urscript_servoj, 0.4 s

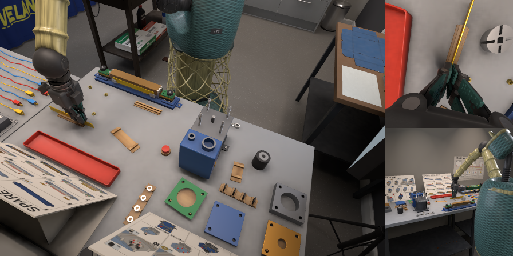R joints 153 33 -21 102 -25 -42 109, 624 -624 39, 0 0 -100, -83 56 0, 2. Torso joints 550. Base. Camera 1212 -364 668, -60 18 -78, 19 98 8
servoj([2.6696, 0.5725, -0.3691, 1.7837, -0.4423, -0.7364, 1.8961])
rq_move(250)
set_torso([0.550])
set_base([0.000, 0.000, 0.0000])

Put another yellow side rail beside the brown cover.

servoj([2.7221, 0.5476, -0.3764, 1.8133, -0.4410, -0.7626, 1.9087])
rq_move(255)
set_base([0.000, 0.000, -0.0001])
